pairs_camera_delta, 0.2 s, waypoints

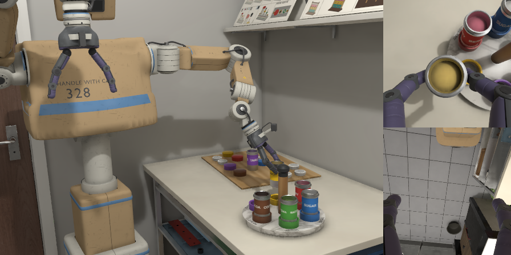R -260 -91 964, 4 98 21, 88 -13 46, 126, tips 0 -74 146, 0 74 147. L 297 140 1400, 55 83 -7, -42 20 -89, 42, tips 0 28 146, 0 -30 147. Base. Camera 568, -4 -98 -21

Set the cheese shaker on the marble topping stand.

R: position x=+0 y=+0 z=+0 rotation rx=+0.0 ry=+0.0 rz=-0.1 | L: position x=-7 y=+14 z=-38 rotation rx=+0.3 ry=+4.9 rz=+1.1 grip=-14 thumb thumb_x=+0 thumb_y=-13 thumb_z=-4 index index_x=+0 index_y=+20 index_z=-6 | base forward=+0 left=+0 turn_left=+0.0
